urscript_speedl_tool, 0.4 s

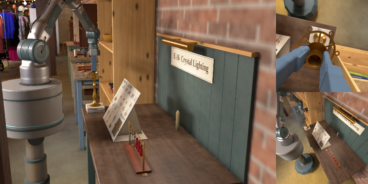R -308 385 2208, -1 100 0, -15 0 99, 29. Base. Camera 681, 0 24 97, 100 0 0

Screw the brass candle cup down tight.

speedl(in_tool([-0.025, -0.012, 0.000, 0.00, -0.01, 2.06]), a=5)
rq_move(182)
set_base([0.000, 0.000, 0.000])
